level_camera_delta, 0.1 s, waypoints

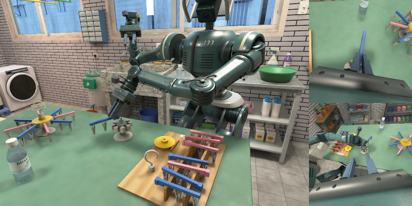R -133 71 1022, -4 62 -79, -100 0 5, 30. L -197 339 731, -54 75 -40, -59 0 80, 9. Base. Camera 462, -1 37 93, 100 4 0

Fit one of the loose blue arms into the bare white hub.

R500500500500498499501 L500514499500500500491 B500500500
